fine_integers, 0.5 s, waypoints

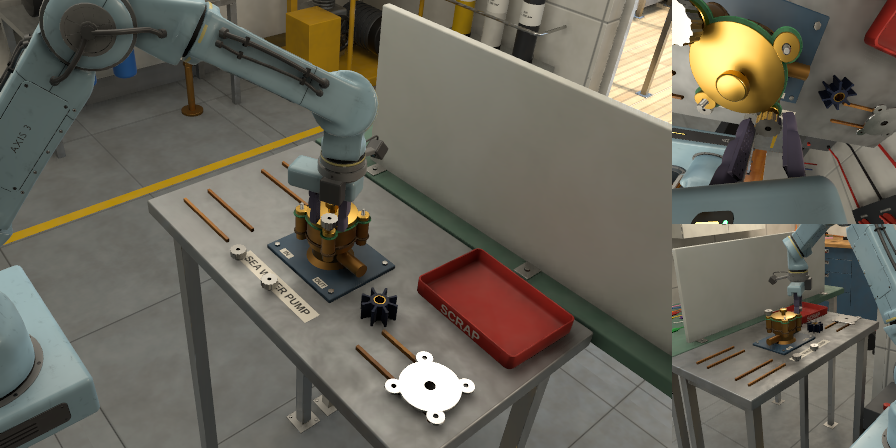R 555 -208 119, 0 0 -100, 46 -89 0, 34. Base. Camera 31 -811 717, 52 61 -60, 78 -63 4
55525,-20807,11901,30494,7474,-25,3398,0,0,0

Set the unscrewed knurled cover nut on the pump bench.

54651,-20617,11901,31341,-1944,95,1810,6,0,0
